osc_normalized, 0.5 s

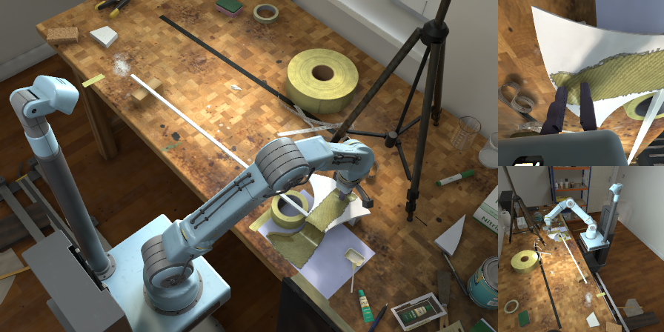R 602 -131 921, 1 0 -100, -100 -4 -1, 21. Base. Camera -214 -570 2299, 40 42 -82, 75 -66 3

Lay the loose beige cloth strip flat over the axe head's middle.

[0.002, 0.001, 0.126, 0.000, 0.000, 0.000, 0.21, 0.000, 0.000, 0.000]
